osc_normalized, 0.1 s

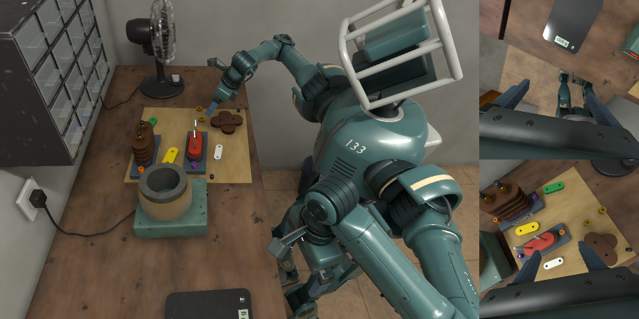R 348 -397 1089, 40 -25 -88, -54 -84 -1, 72. L 329 248 1178, 0 -1 -100, 0 -100 1, 110. Base. Camera 562 462 1747, -25 -64 -72, -95 30 6

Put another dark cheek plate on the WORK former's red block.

[-0.069, -0.055, -0.011, 0.005, -0.003, 0.125, -0.31, 0.000, 0.000, 0.000, 0.000, 0.000, 0.000, -1.00, 0.000, 0.000, 0.000]
